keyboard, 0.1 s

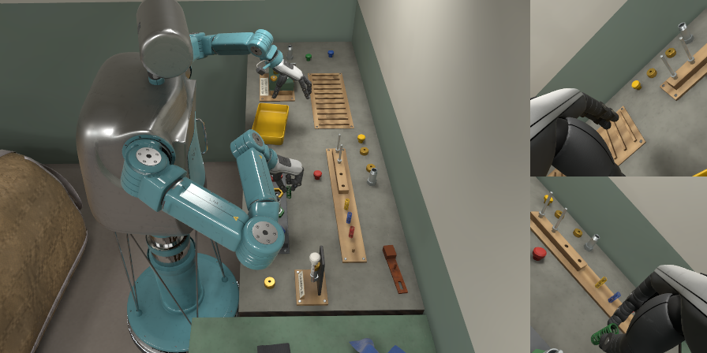R 61 978 933, 6 100 1, 99 -6 16, 3, tips 15 33 124, 16 56 125, 6 44 63. L 82 971 1379, 0 100 0, -100 0 -1, 96, tips 15 12 123, 21 -106 124, 4 -106 125. Base. Camera 1139, -1 71 71, 100 1 0

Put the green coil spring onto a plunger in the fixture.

R> a8 r2 w6 x3
